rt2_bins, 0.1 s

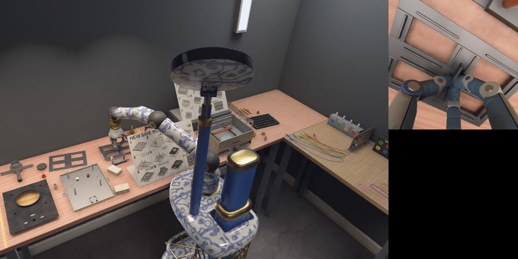R 614 286 28, -1 0 -100, 3 100 0, 1, tips 0 -11 147, 6 4 146, -6 4 146. Base. Camera -820 757 1202, 67 -49 -57, -54 -84 8

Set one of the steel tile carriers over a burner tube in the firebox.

0 127 127 143 128 128 128 255 128 128 128 128 128 128 128 128 128 128 128 128
